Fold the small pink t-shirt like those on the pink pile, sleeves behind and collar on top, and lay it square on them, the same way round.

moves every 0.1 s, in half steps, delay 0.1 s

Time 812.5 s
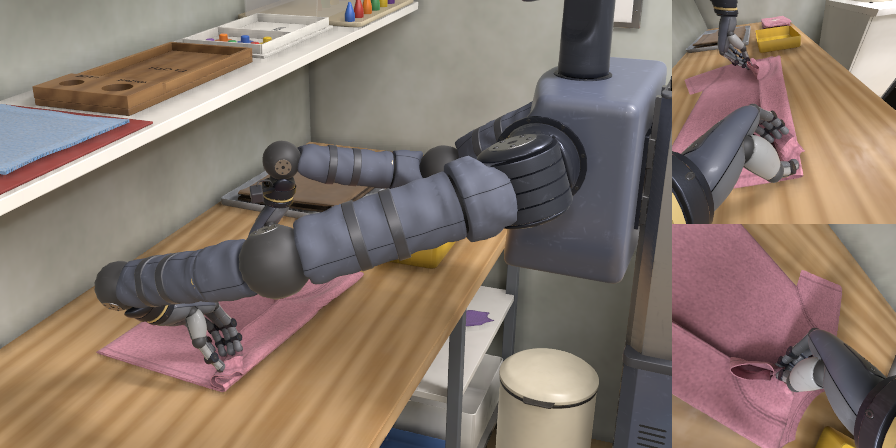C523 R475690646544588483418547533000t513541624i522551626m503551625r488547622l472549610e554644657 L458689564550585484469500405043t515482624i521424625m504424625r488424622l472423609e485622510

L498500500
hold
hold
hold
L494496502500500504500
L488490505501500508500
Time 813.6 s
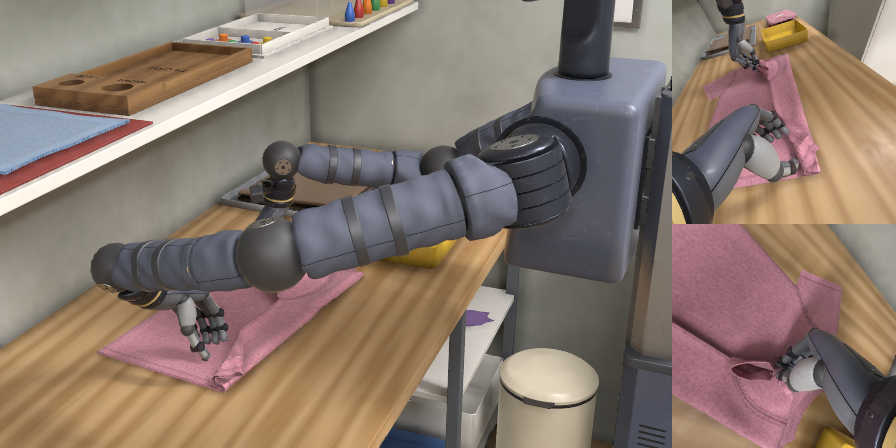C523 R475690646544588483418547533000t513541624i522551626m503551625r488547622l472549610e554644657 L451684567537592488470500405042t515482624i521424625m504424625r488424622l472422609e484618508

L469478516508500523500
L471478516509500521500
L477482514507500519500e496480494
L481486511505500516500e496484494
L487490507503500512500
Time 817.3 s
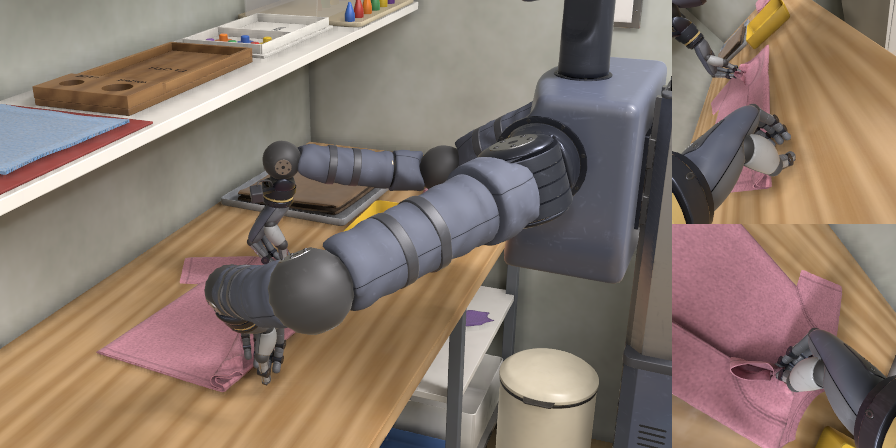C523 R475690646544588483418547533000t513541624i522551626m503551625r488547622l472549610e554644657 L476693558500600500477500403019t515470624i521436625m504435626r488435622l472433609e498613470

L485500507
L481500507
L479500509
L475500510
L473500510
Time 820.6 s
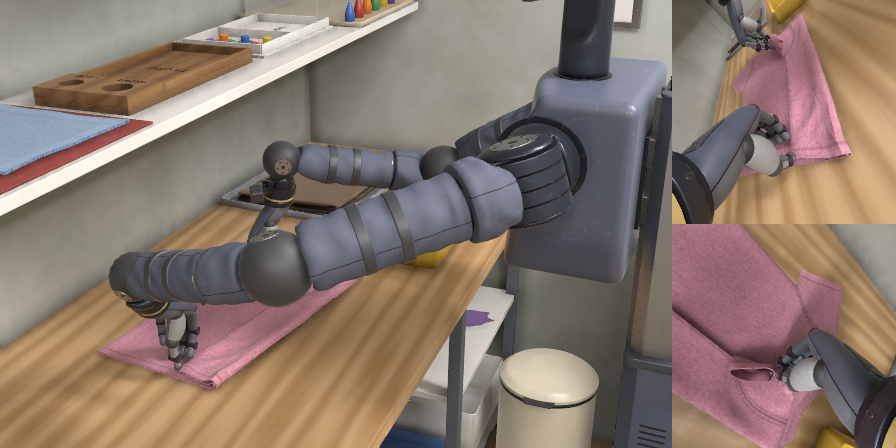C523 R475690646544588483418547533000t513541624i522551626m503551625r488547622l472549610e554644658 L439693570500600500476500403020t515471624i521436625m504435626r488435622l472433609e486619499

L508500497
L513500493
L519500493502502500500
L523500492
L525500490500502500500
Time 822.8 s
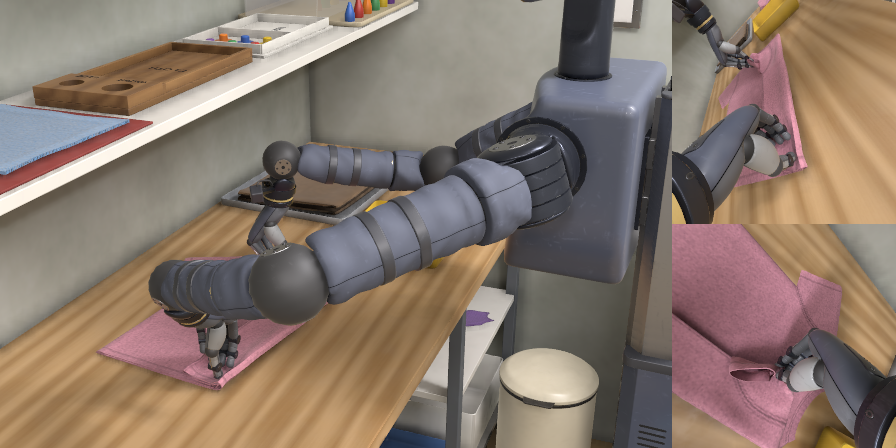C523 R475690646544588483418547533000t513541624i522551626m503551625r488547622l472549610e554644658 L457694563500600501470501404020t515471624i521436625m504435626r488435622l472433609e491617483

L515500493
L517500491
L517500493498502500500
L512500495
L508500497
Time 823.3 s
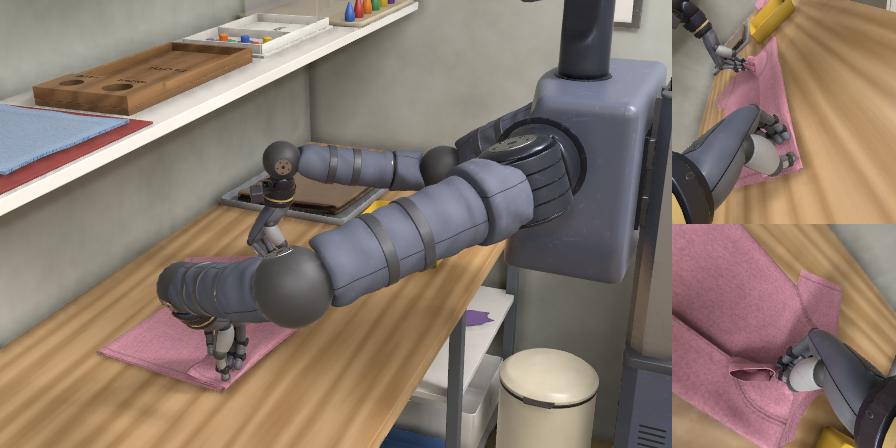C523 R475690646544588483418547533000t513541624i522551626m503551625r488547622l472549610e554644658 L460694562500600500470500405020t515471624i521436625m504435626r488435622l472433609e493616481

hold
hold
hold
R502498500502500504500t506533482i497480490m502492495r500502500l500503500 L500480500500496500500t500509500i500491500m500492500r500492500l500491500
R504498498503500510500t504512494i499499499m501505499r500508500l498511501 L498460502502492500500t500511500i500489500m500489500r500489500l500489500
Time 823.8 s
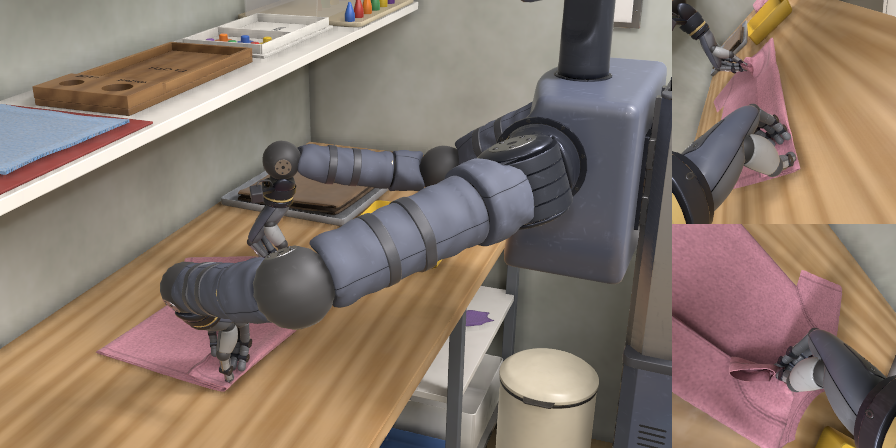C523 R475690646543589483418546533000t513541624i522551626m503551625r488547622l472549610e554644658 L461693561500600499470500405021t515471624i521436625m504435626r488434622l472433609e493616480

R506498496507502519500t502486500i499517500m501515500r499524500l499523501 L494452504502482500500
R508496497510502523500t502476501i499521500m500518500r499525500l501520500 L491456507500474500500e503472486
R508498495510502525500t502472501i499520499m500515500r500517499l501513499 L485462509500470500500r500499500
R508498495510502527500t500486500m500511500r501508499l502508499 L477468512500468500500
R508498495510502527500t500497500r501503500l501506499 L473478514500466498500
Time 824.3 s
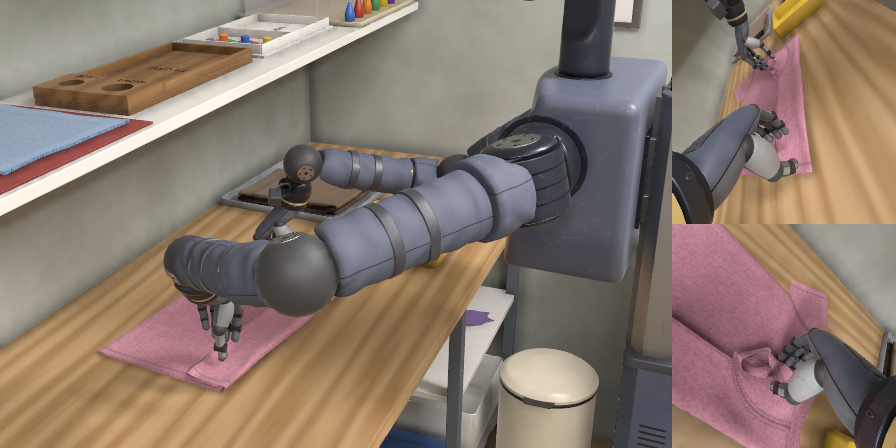C523 R476690645525596490411527537039t515518624i521573625m504571625r487574622l472573610e562650661 L459682563500600500490500400042t515481624i521425625m504424626r488424622l472422609e494610476

R506498494510502525500 L469482516500468500500
R506500496507502521500 L473490512500476500500
R504500496505502514500 L479494509500484500500
L490498505500492500500
R500498500
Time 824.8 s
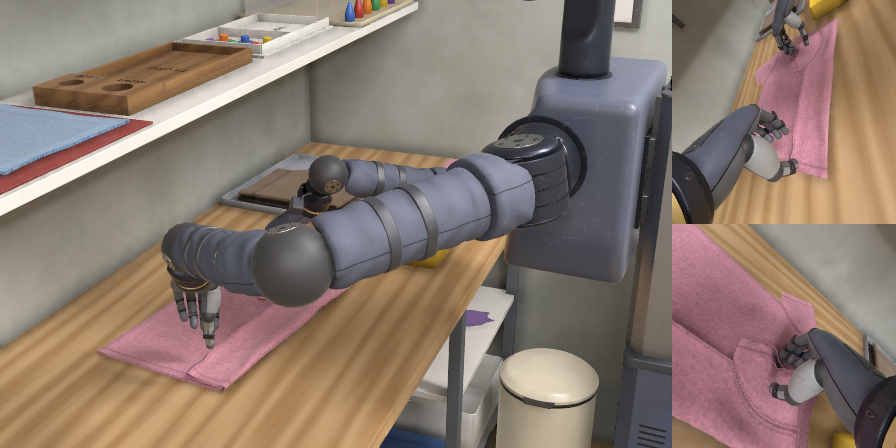C523 R477690645507600497409508540042t515518624i520576625m504575625r488576622l473578609e571655664 L452679566501600500513500401042t515482624i521425625m504424626r488424622l472422609e493608478

L500502500
hold
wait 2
R500500500500500502500t500502500i501498500m500498500r500498500l500498500 L498500500500496500500t500497500i500503500m500504500r500504500l500504500
Rt500505500m500499500 L498500502500494500500t501495500i500502500m500502500
R500502500502502504500t500502500i500498500m500498500 L496500502500494500500t501485498i500508499m500504499
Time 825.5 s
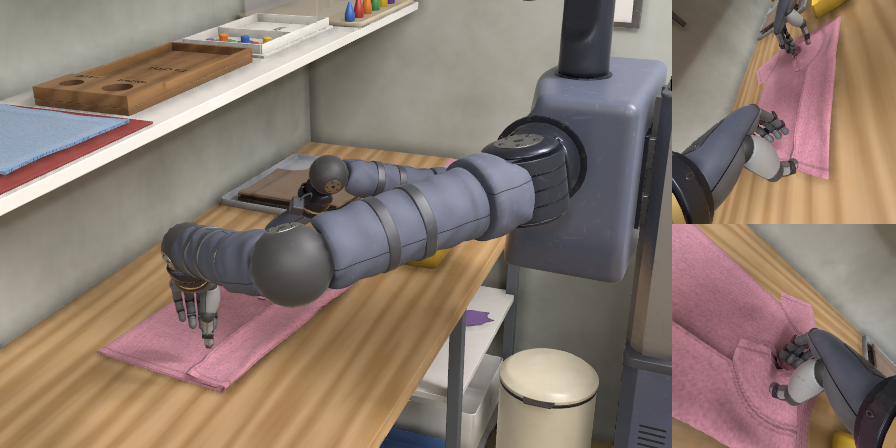C523 R477689645507600497409507540041t515519624i521575625m504575625r488575622l473577609e571656664 L452679566501600500514500401040t515481624i521426625m504425626r488425622l472423609e493608478

R500502502502502504500t500505499i500498500 L494500502500492500500t500497500i500502500
R500504502502502504500t500499500i500499500 L492498501500490500500t501490498i500506499m500505499
R500502504504502506500 L492498503500488500500t500506501i500498500m500500501
R500504504503502508500 L492500503500486502500m500499501e496486504
R496502504503502508500e508502507 L490500505500484502500t499507501e496488504
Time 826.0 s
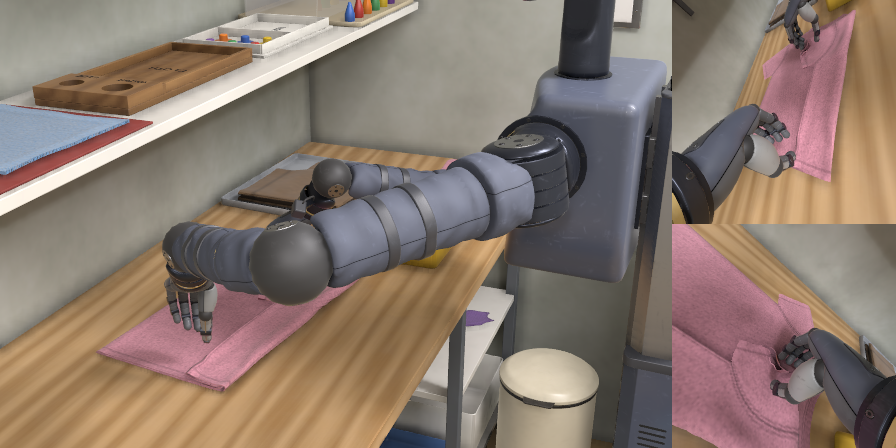C523 R477690645502600499409503541036t515522624i521573625m504573625r488574622l473576609e573657664 L450679567501600500522500402024t516470623i521432625m504430625r488428622l472426609e492608478

R494504506503504508500 L488498505500484500500e498496504
R491502507505504508500 L488500505500482500500e498494504
R491504507505504510500 L486500503500480500500
R491502509505504510500 L486500505500478500500
R489502511505504510500 L486500505500478500500
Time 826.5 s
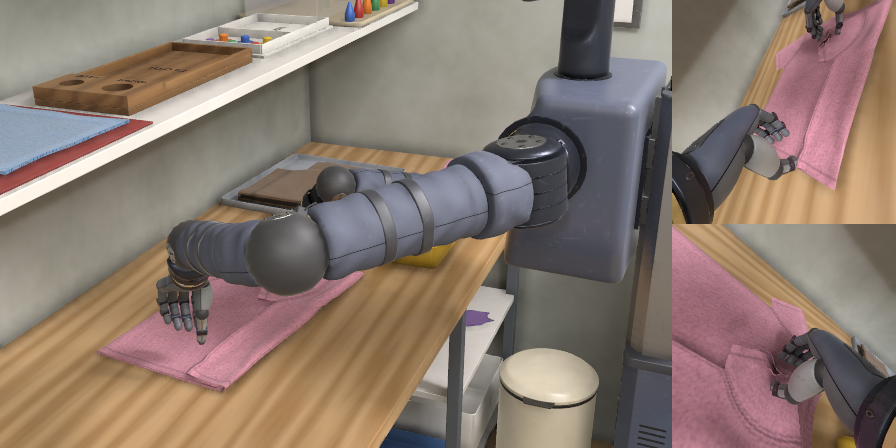C523 R475691647494600503410493544037t515521624i521573625m504573625r488574622l473576609e574658664 L446679568500600500538500407033t515477624i521429625m504429626r488428622l472426609e491605480

R487502511503504510500 L485500507500478500500
R481502513502504506500 L485500507500478502500
R477500516502504502500 L486500505500476502500
R469498520502504502500 L486500505500476500500
R466500522500504500500 L486500505500478500500
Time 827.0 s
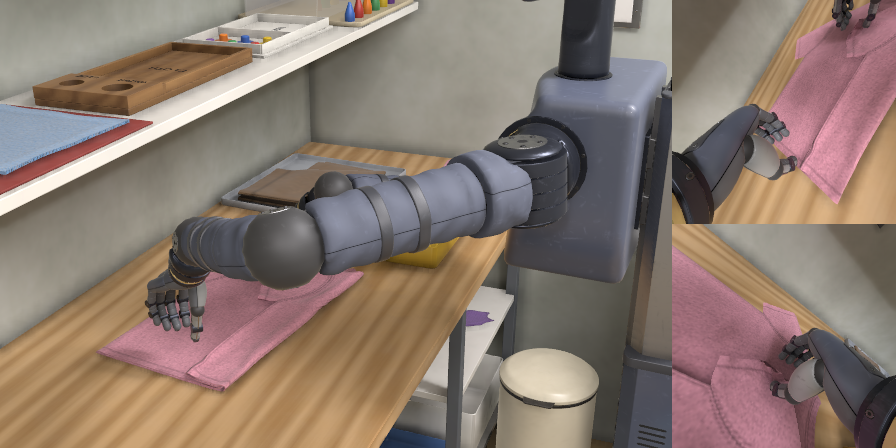C523 R470691651488599506413486547037t515521624i521573625m504573625r488574622l473576609e573658663 L442679569500600500556500417033t515477624i521429625m504429626r488428622l472426609e490605482

R462500521500504500500 L486500505500478500500
R462498521500504500500 L486500505500478500500
R465498520500504500500 L485502507500478500500
R469500520500504500500 L485504507500476500500
R473500516498506500500 L487504507500476500500e493502518
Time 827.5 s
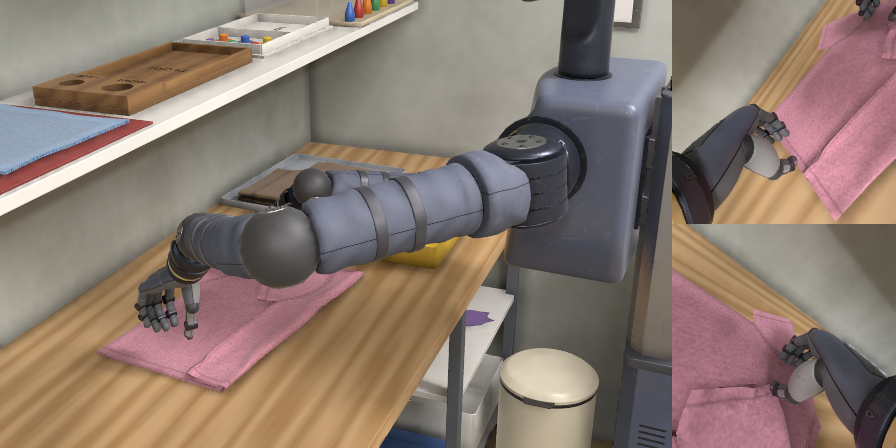C523 R460691656488599507415487550037t515521624i521573625m504573625r488574622l473576609e566654660 L438679571500600500572500431033t515477624i521429625m504429626r488428622l472426609e489606485

R479498515498508498500 L488504505500478500500e493502518
R481492513496508496500 L488506505498478500500e493506520
R483490511496510494500 L487508507500478500500e493506520
R483488509496510494500 L487508507500480500500
R485488507496508494500 L488508505500480500500
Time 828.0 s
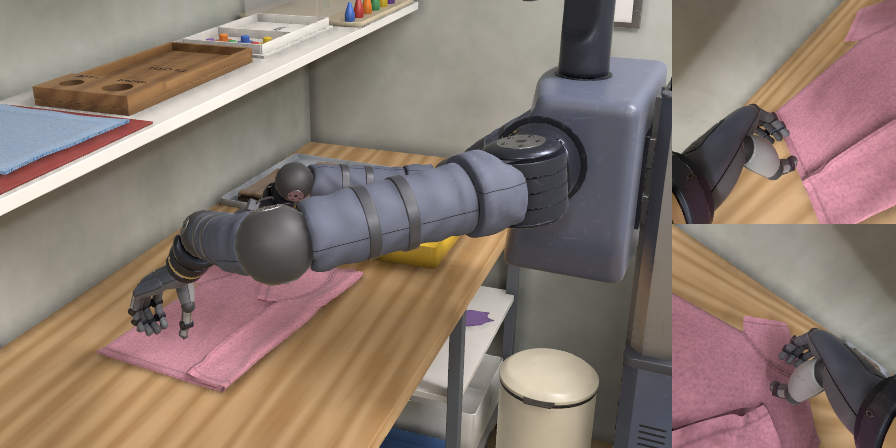C523 R454690660492600505418491556037t515521624i521573625m504573625r488574622l473576609e559650657 L435681573500600500585500448033t515477624i521429625m504429626r488428622l472426609e487607490

R489486507496508496500 L490508505500482502500
R492486505496506496500 L492506503500484502500
R494486504496506496500 L494504504500486500500
R496486502496506496500 L494506504500488500500
R496490502498504496500 L494506502500490500500
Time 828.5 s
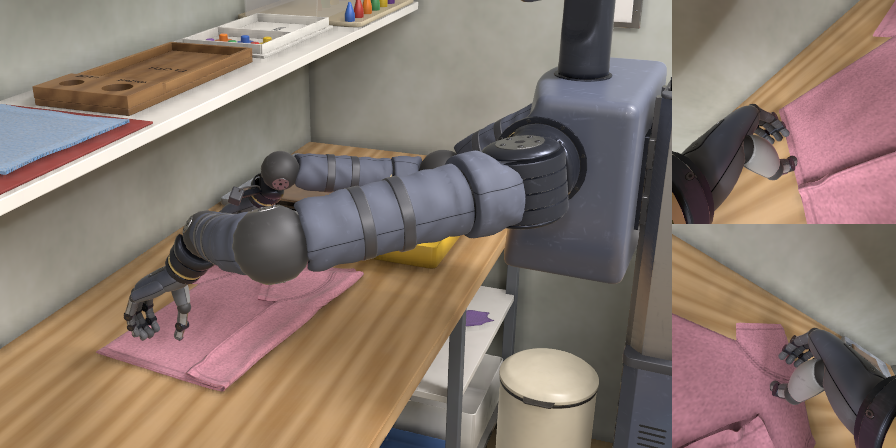C523 R452687662497600502422497562037t515521624i521573625m504573625r488574622l473576609e553645655 L432683574500600501593500463033t515477624i521429625m504429626r488428622l472426609e486609494

R498492502498504498500 L494504504500490500500
R498492502498504498500 L496502504500492500500
L498502502
R500496502 L498502500500498500500
L500500500
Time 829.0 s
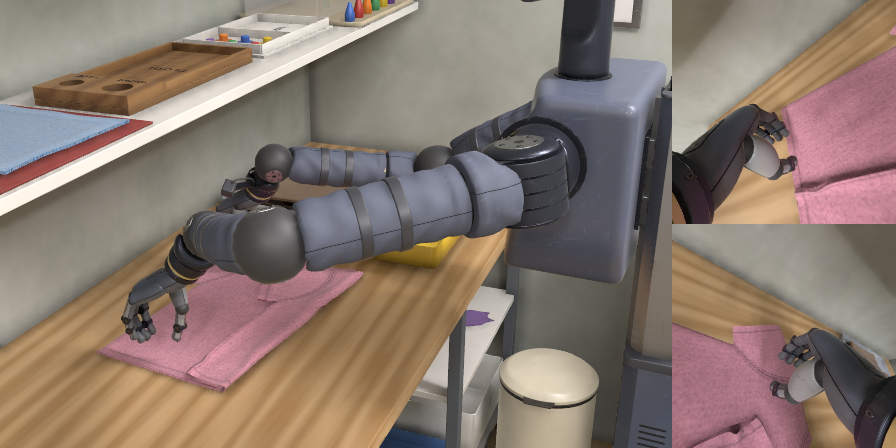C523 R451684662499600500424500565037t515521624i521573625m504573625r488574622l473576609e551643654 L431684575500600500595500470033t515477624i521429625m504429626r488428622l472426609e485610496

hold
hold
B501500500
B509500500
B524500500
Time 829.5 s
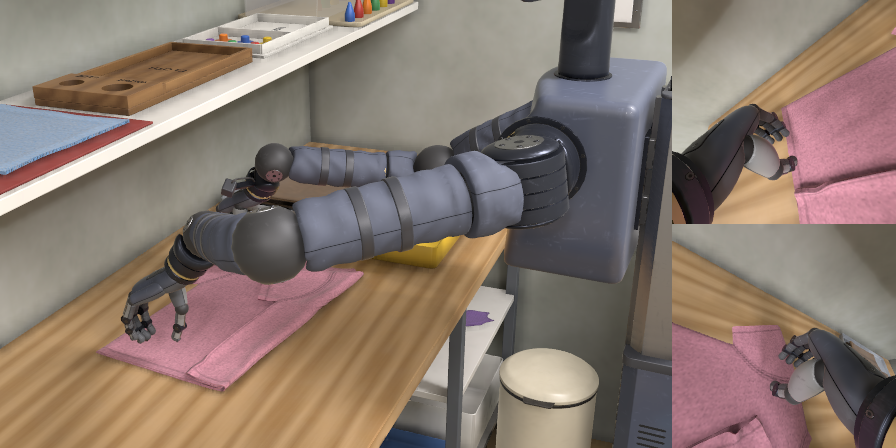C523 R451684662499600500424500565037t515521624i521573625m504573625r488574622l473576609e551643654 L430684575500600500595500470033t515477624i521429625m504429626r488428622l472426609e485610496

B538500500
B546500500
B546500500
B539500500
B525500500
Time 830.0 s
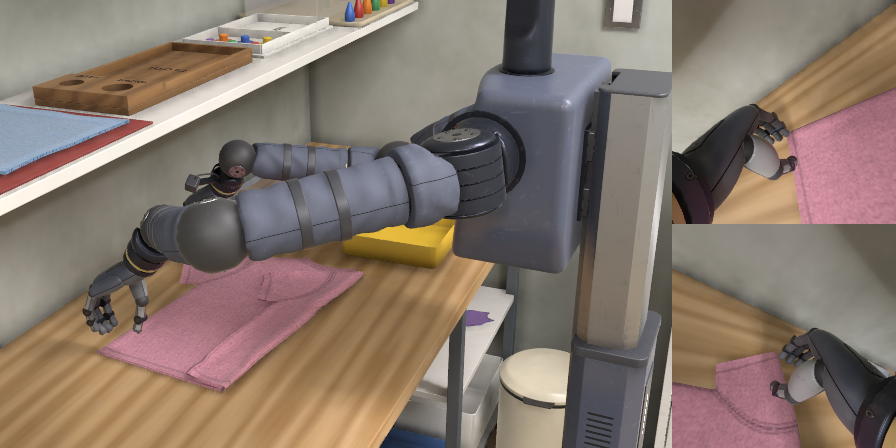C523 R431685672500600500424500565037t515521624i521573625m504573625r488574622l473576609e534643662 L410685584500600500595500470033t515477624i521429625m504429626r488428622l472426609e468610505

hold
hold
hold
hold
hold
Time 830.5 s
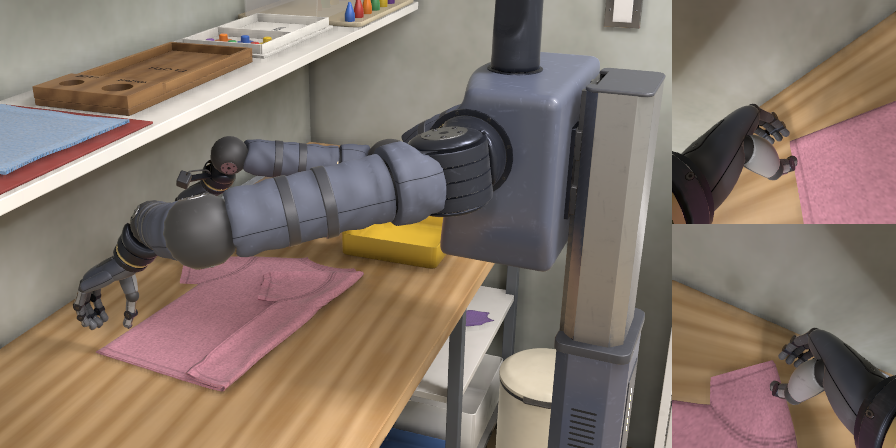C523 R429683673499600500424499565037t515521624i521573625m504573625r488574622l473576609e528643665 L409683585499600501595501470033t515477624i521429625m504429626r488428622l472426609e462610507

hold
R498502500
hold
hold
hold
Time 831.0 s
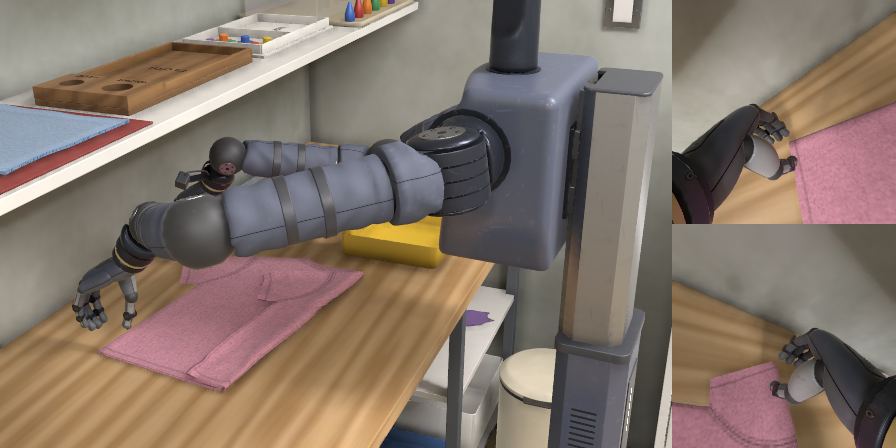C523 R428684673499600500424500565037t515521624i521573625m504573625r488574622l473576609e528643665 L408684586500600500595500470033t515477624i521429625m504429626r488428622l472426609e462610507

R498508500 L498508500500502500500
R500512500 L498512498500504500500
R504516496 L500516496500506500500
R504520496 L502520496500506500500
R502526496 L502526496500508500500
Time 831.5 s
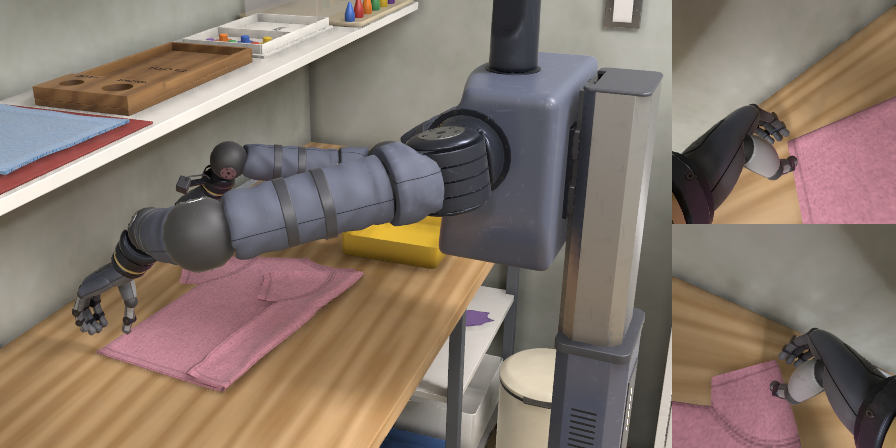C523 R428687673499600500424500565037t515521624i521573625m504573625r488574622l473576609e528643665 L408687585500600501594500467033t515477624i521429625m504429626r488428622l472426609e462611507

R502528496 L500528496500508500500
R502526496 L500528496500508500500
R504524496 L500524496500508500500
R502518496 L502520496498508500500
R502512498 L500512498
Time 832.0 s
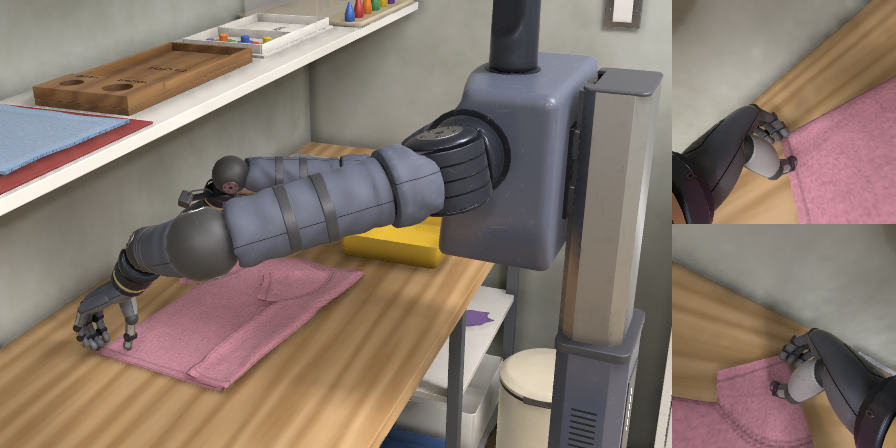C523 R429694671499600500424500565037t515521624i521573625m504573625r488574622l473576609e529646663 L408694584500600500592500460033t515477624i521429625m504429626r488428622l472426609e463614507

R502506500500500498500 L500506498500502500500
L500502500
hold
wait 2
R500502500
R500504500 L500502500
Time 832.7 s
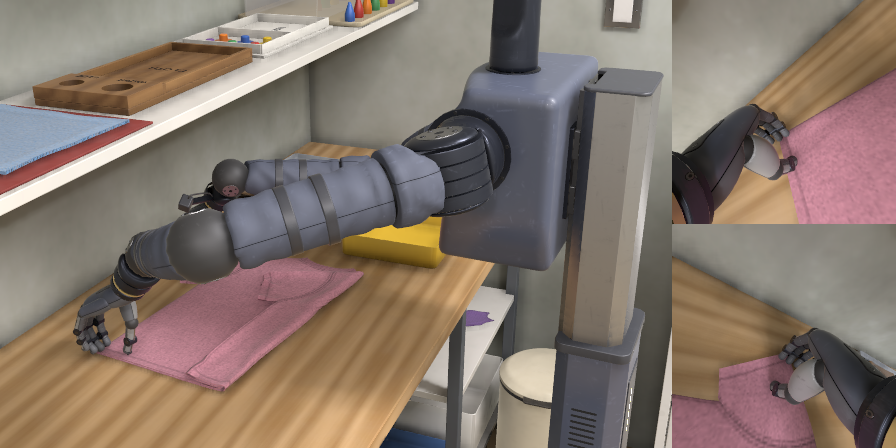C523 R429695671500600500424500565037t515521624i521573625m504573625r488574622l473576609e529646662 L408695584500600500591500459033t515477624i521429625m504429626r488428622l472426609e463615507

R500508500 L500504500
R500510500 L502504500
R500512500 L502504500
Rt500499500i500501500m500501500
L498506500
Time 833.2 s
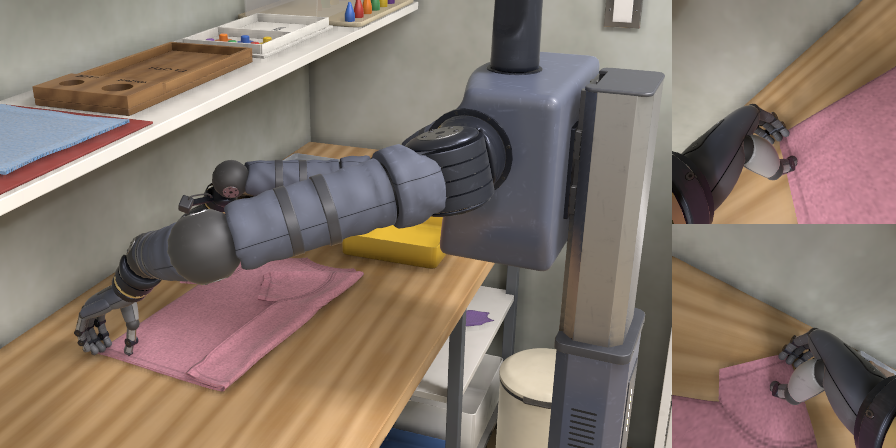C523 R429696671500600500424500565037t515520624i521573625m504573625r488574622l473576609e529646662 L408696584500600500591500459033t515477624i521429625m504429626r488428622l472426609e463615507

Ri500501501m500501501 Lm500500499
R502510500 L498506500
Ri500502501 L498508500
hold
Li500499501m499499501
Rt499500501 Lt500497500i501500500r500505500l500505500
Ri500502500 Lt501493499i500503500m500501500
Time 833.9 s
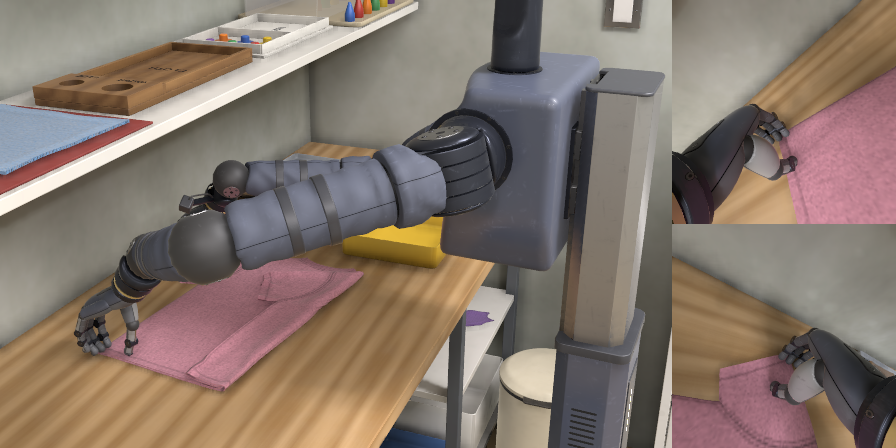C523 R429695671499600500424499565037t515520624i521573626m504573625r488574622l473576609e529646662 L408696584500600500591500459033t515478624i521429625m504429625r488428622l472426609e463616507

Rm499501500 Lt501492499r500505500
Rt500499500 Lt500495499m500501500l501502500
R502512500t500506500i500495500m500495500r500495500l500495500 L500506500t501489498i500506499m500504500r500502500l501502500
R504512498 L504508498t502478492i500513496m500508498l500502500
R506512498i500494500m501495500r500495500l500495500 L506508496t504468486i499519494m501511497r500502500l500502500
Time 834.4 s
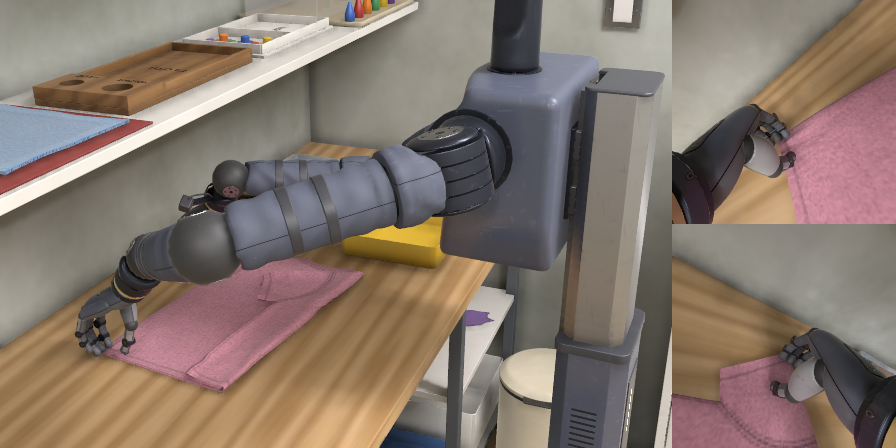C523 R429695671500600500424500565036t515522625i521573626m503573625r488573622l473575609e529646662 L408696584500600500591500459022t516469623i521433625m504431624r488434622l473432609e463616507

R506512498t500507500i500494500m500494500r500495500l500495500 L506506496t503475488i499515495m500509498r500503500l500503500
R506512496i500494500m500495500r500495500l500495500 L504504498t502483492i500513496m500506499r500504500l500504500
R506510496t500507500i500494500m500495500r500495500l500495500 L504506496t502484492i500516495m500505499r500504500l500505500
R506510498t501507499i500494500m500494500r500495500l500495500 L504506496t502485492i500517494m500506499r500504500l500504500
R506512498t501507500i500494500m500494500r500495500l500495500 L506508496t502484492i499519493m500507499r500504500l500504500
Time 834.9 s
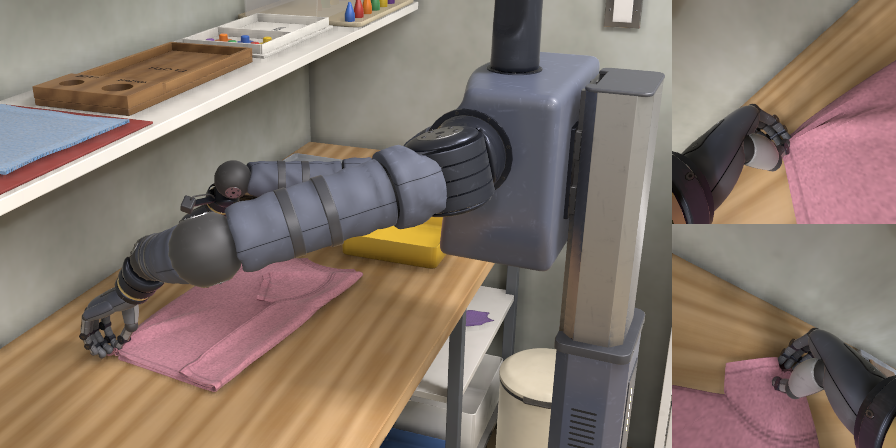C523 R430695670500600500424500565019t514529625i521564626m504564626r488564622l472566609e530647662 L409696583500600500591501459000t517449617i521439624m504441622r488439622l472437609e464616506

R506512498t500507500i500493500m500494500r500495500l500495500 L506508496r500504500l500503500
R506512496t500506500i500493500m500494500r500494500l500495500 L506506496t502485492i498518493m501505498r500504500l500503500
R506512496t500507499i500493499m500494499r500494500l500495500 L506508498t502484491i498519493m501505499r500503500l500503500
R506512496t500507499i500493499m500494499r500494500l500495500 L506508498r500503500l500503500
R506512498t500507500i500493499m500495500r500494500l500495500 L504508496t503484491i499520492m500504499l500503500
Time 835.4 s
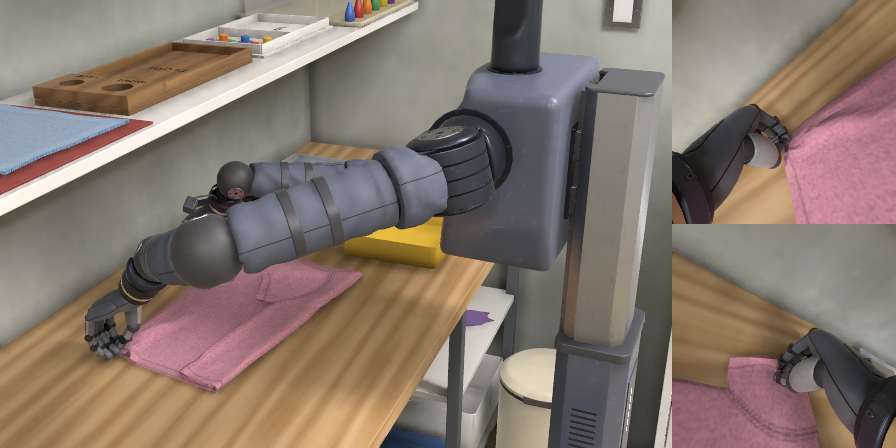C523 R432695669500600500424500565001t515538625i521554626m504554626r488556622l472558609e531648663 L411696583499600500591501459000t516446617i521442624m505448622r488445622l472442609e464616505

R506512496t500507499i500497499m500495500r500494500l500495500 Lt503483490m500504498r500502500
R506512496t500504499m500497500r500495499l501494500 Lm500504498l500502500
Rt502519493i499487495m501495497 Li499520491r500501500
Rt504533485i498480492m501492495
Rt506543476i497474488m501489494 Lt504482489m500505498r500501500
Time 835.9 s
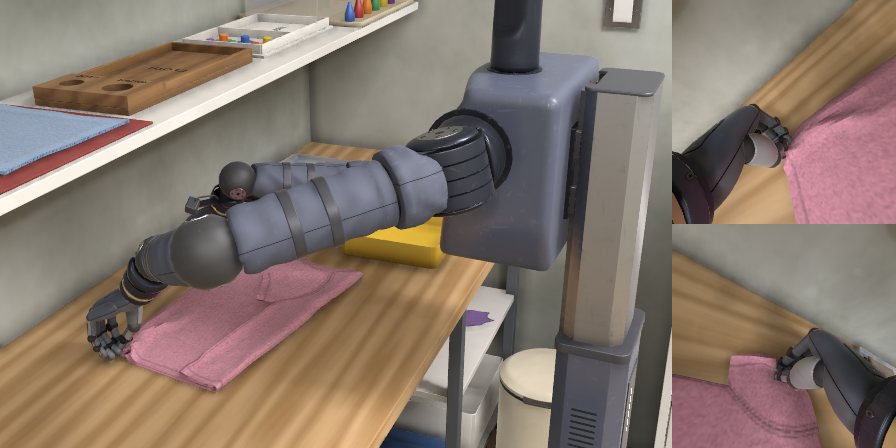C523 R433695668500600500424500565000t515539626i521552626m504550626r488547621l472550609e532649663 L411696582499600500591501459000t516446617i523443625m504448622r488447622l472446609e464616504

Rm501489494 L500508500t504483490i495516493
Lr500501500l500501500
Lt504486492
R498502500 L498502500500500500500t501514509i499498503m500500504r500505500l501505500
Rm497490494 Lm500500503
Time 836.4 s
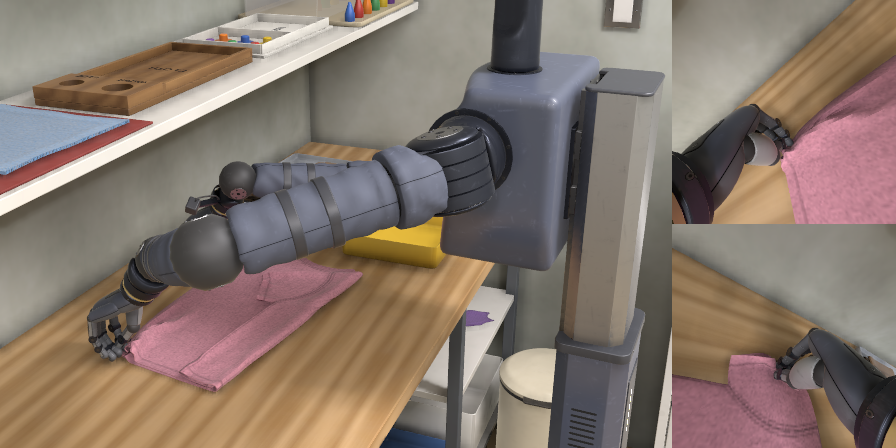C523 R433695668500600500424500565000t516540626i522552626m508550626r488547621l473549609e532649663 L412696582500600500591500458000t514442616i522450623m504449622r488449622l472447609e464616504

Lt501512507i499502501m501502502
Lt501509505i499506499m501504501l500501500
Lt502506502m501501500
Lt503490495i497515494m501506497
Lt505477486i496523489m501509494
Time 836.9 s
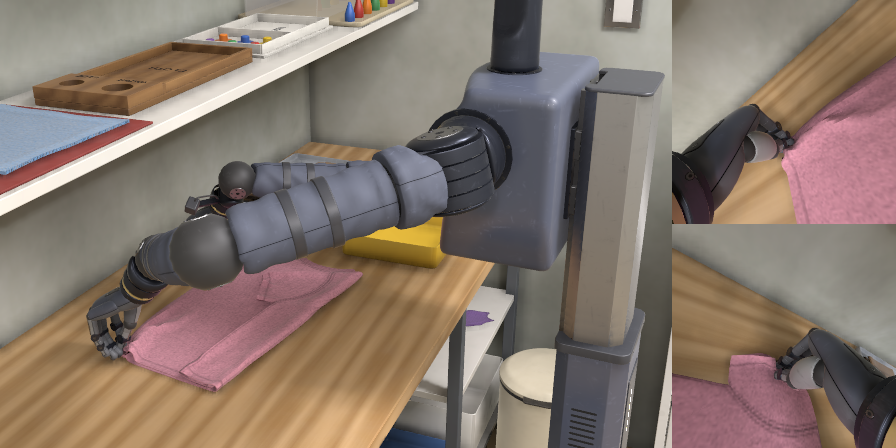C523 R433695668500600500424500565000t515540625i521553626m504549625r488547621l473549609e532649663 L411695582499600500591501458000t514445621i523447627m504451626r488453622l472451609e464616504

Lt506475484i496524488m501511494
hold
Lm502510495
hold
hold
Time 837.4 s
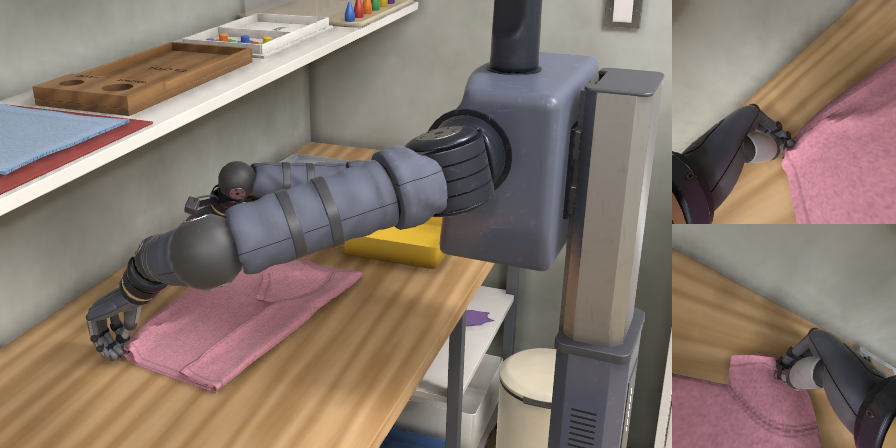C523 R433695668500600500424500565000t515540625i521553626m504549625r488547621l473549609e532649663 L411696582499600500591501458000t516443620i523450625m506451624r488453622l472451609e464616504

Li495521490
hold
hold
Li495522489
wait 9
Lt503479487i495519491m498508496r500498500l500499500
L498506502t501497497i497508496m498498499r499489501l497491501
L496506502t500524504i498488500m500484502r499480501l498476501
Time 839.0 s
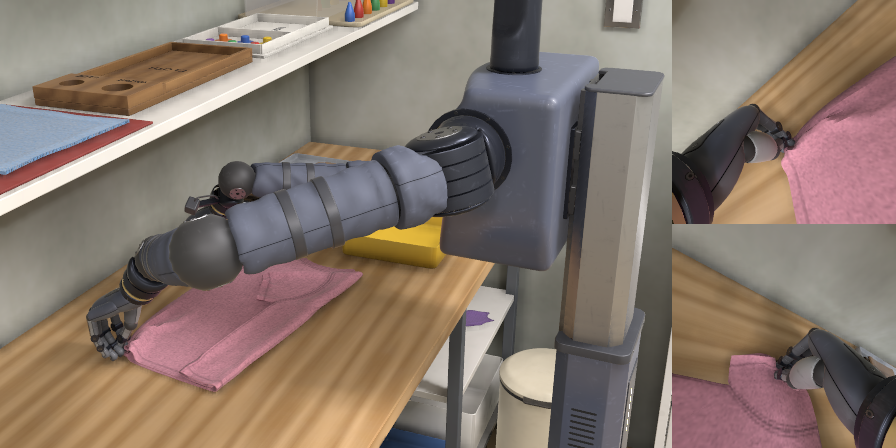C523 R433695668500600500424500565000t515540625i521553626m504549625r488547621l473549609e532649663 L411696582499600501591501458000t516443620i524450626m505452624r488453622l472451609e464616504

L496506502t501538505i500475501m499474502r500479500l500474500
L494506500i498473501m500477502l502486499
L494502502i498471501m500478502r501491499l502493499
L496506502t500519502i497480499m501483500r500494499l501496499
L496508502t500514501i499495500m500493500
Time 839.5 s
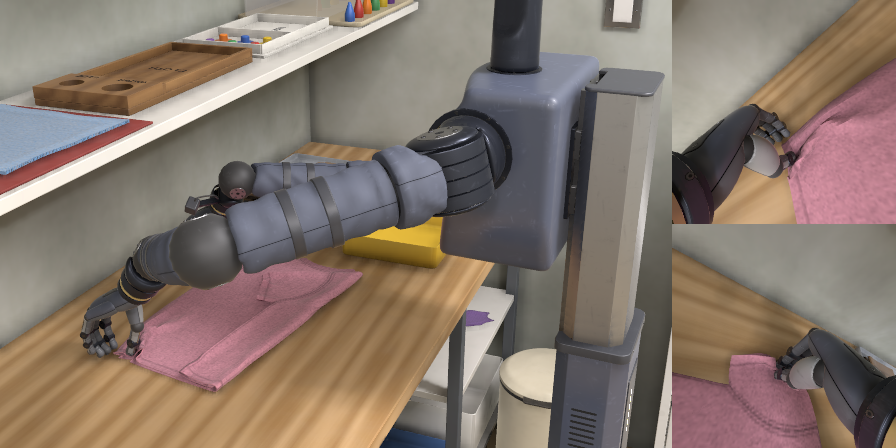C523 R433695668500600500424500565000t515540625i521553626m504549625r488547621l473549609e532649663 L410696583499600500591501459031t515473623i521425625m504428625r487429622l472425610e464616505

L496506502t500513501i501504501m500501501
L496508502t501511501i501507501r500499500
hold
L498506500t501506500
L496506500m500501500
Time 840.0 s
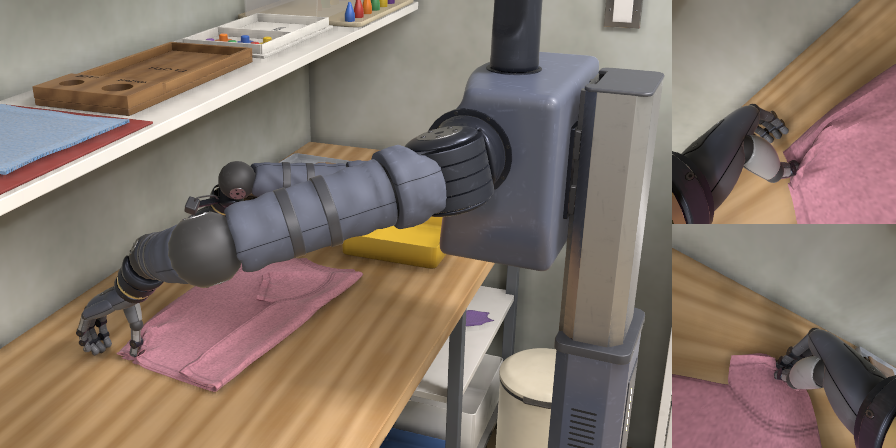C523 R433695668500600500424500565000t515540625i521553626m504549625r488547621l473549609e532649663 L409696584500600500591500458046t515485624i521424625m504424626r487424621l472422609e464616506

L496506502t501503500
L496506502t501501500
Lt501499501
Lt501498501
Lt501496501
Lt501495500
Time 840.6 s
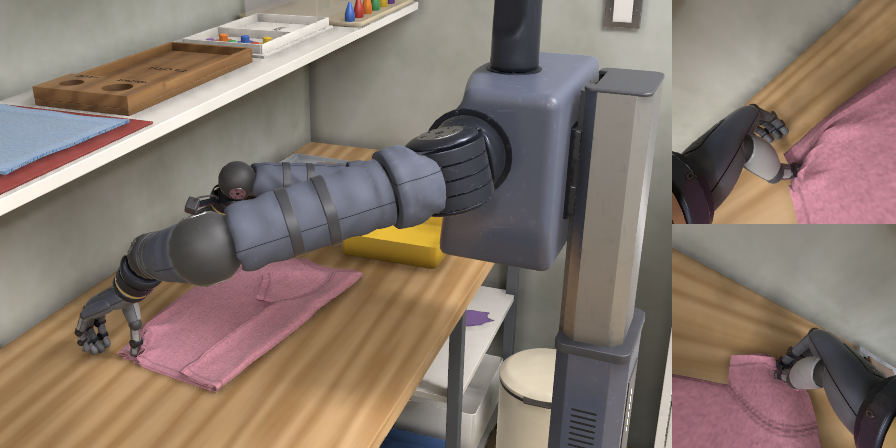C523 R433695668500600500424500565000t515540625i521553626m504549625r488547621l473549609e532649663 L408696584500600500591500458048t515487625i521424625m504425626r487424621l472422609e463616507

Lt501494500
L498506500t501494500
Lt501493500
Lt501493499
Lt501493499
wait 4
L494504500
L488504501
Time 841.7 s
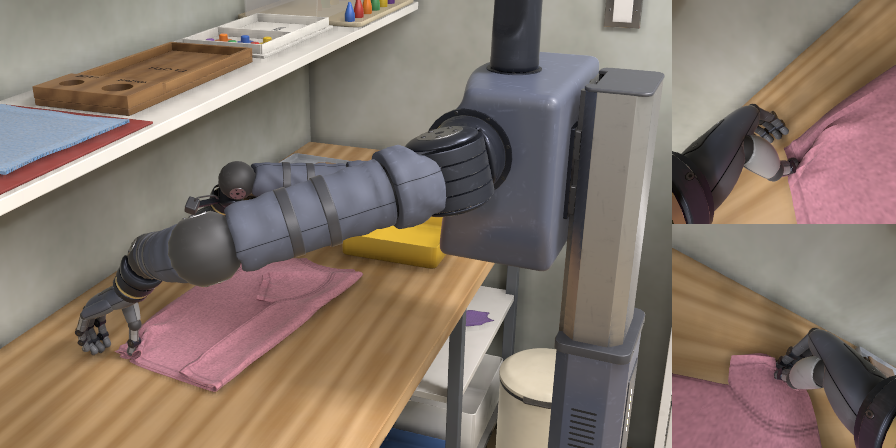C523 R433695668500600500424500565000t515540625i521553626m504549625r488547621l473549609e532649663 L409696584500600500591500458041t515481624i521424625m504425625r487424621l472422609e463616507

L484504503t500498500
L486502505
L486502505t500499500
L486502505
L484504503
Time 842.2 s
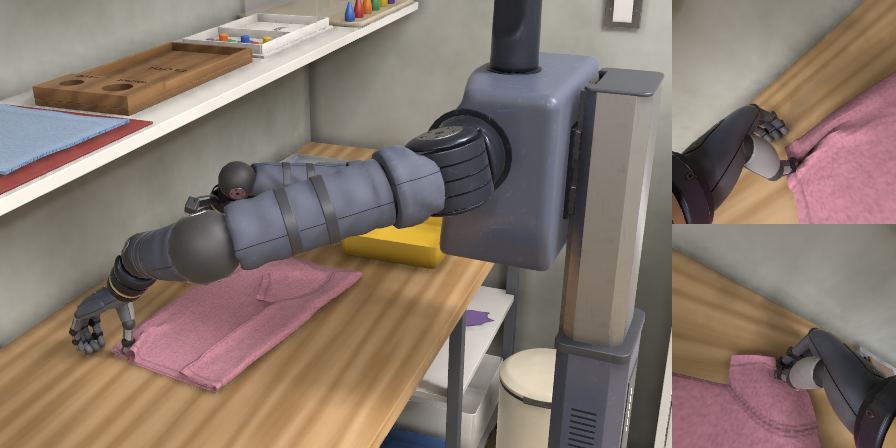C523 R433695668500600500424500565000t515540625i521553626m504549625r488547621l473549609e532649663 L406696585500600500591500458040t516480624i521424625m504425625r487424621l472422609e463616508

L484504503t499500500
L486504503
L486504505t499500500
L486502505
L486504503
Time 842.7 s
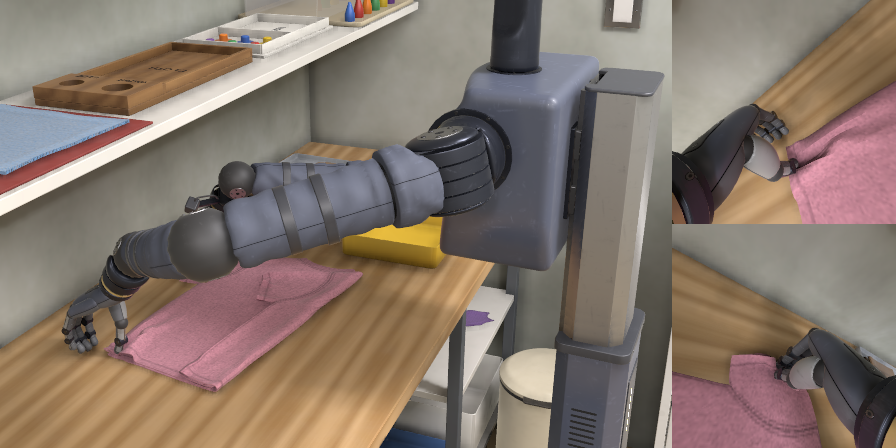C523 R433695668500600500424500565000t515540625i521553626m504549625r488547621l473549609e532649663 L402696585500600500591500458042t515482624i521424625m504425625r487424621l472422609e462616511

L490504501
hold
hold
hold
L500496502500496500500t500497500i500502500m500501500r500501500l500502500
L500488502500490500500t501495500r500506500l500506500
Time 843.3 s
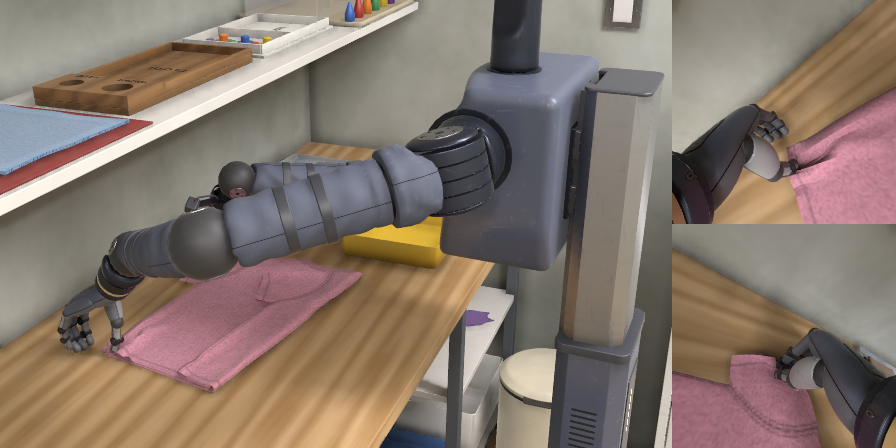C523 R433695668500600500424500565000t515540625i521553626m504549625r488547621l473549609e532649663 L401696586500600500591500459042t515482624i521425625m504425625r487424621l472422609e462617512

L502482502500484502500t501500500i501500500r500502500l500502500
L506480502500480502500t500501500i501500500r500499500l500499500
L508484503500474500500t500501500
L510492503500470500500i500501500
L512500503500468500500
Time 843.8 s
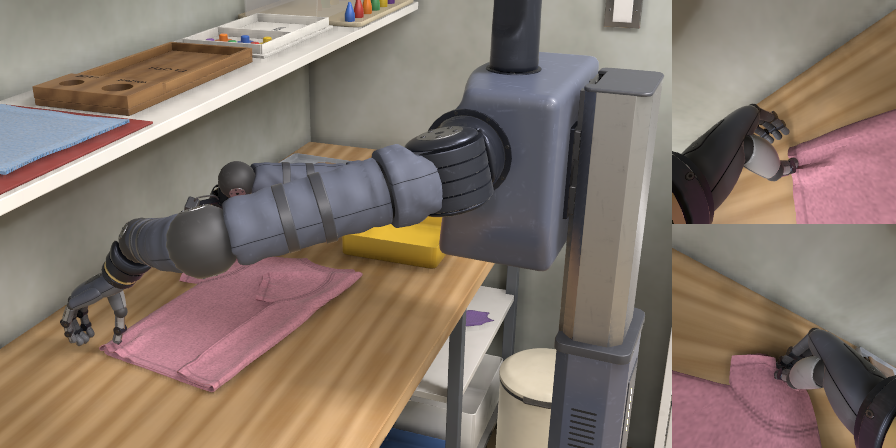C523 R432695668500600500424500565000t515540625i521553626m504549625r488547621l473549609e532649663 L402691586500600500597500477040t515480624i522426625m504426625r487426621l472424609e462616512

L512500501500468500500
L514498501500468500500
L514498501500468500500e497500520
L514502501500468500500e496500522
L514500499500468500500
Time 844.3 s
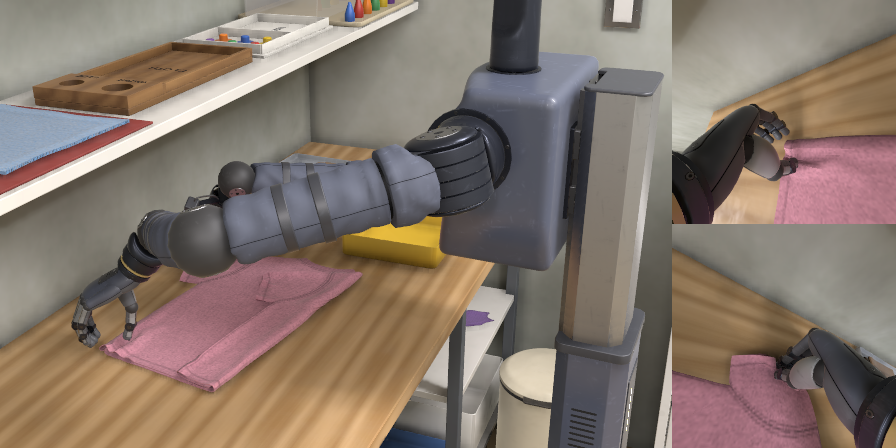C523 R432695668500600500424500565000t515540625i521553626m504549625r488547621l473549609e532649663 L406691586499600501600501507039t515480624i522426625m504426625r487425621l472424609e462617516

L514500501500472498500
L510500501498478498500
L508502501498482500500
L506502500500488500500
L504500500500494500500
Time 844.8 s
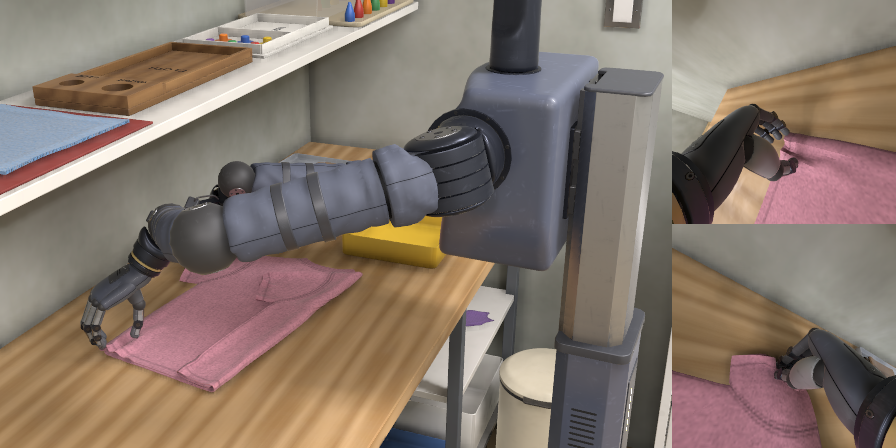C523 R432695668500600500424500565000t515540625i521553626m504549625r488547621l473549609e532649663 L409691586499600500596501528039t515480624i522426625m504426625r487425621l472424609e461619521

hold
L500500500
hold
L500502500
L502508502
L506516504
L508518507
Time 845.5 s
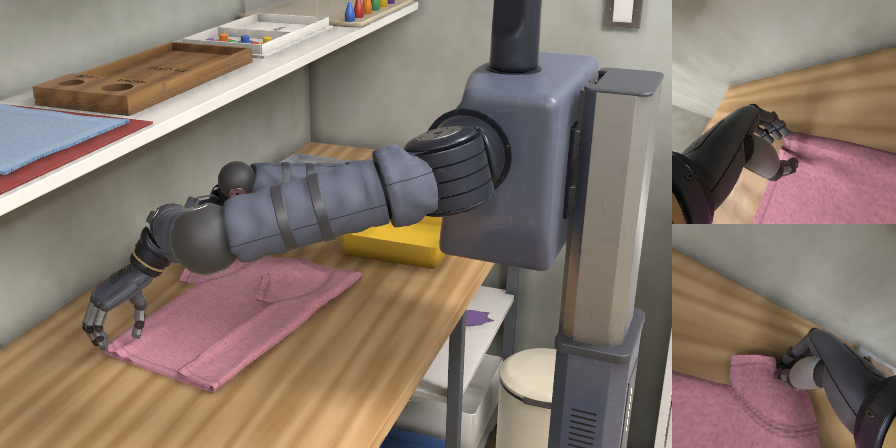C523 R432695668500600500424500565000t515540625i521553626m504549625r488547621l473549609e532649663 L409692587499600500595500530039t515480624i522426625m504426625r487425621l472424609e461619522

L508518507500500498500
L506510506
hold
hold
L500502500m500501500
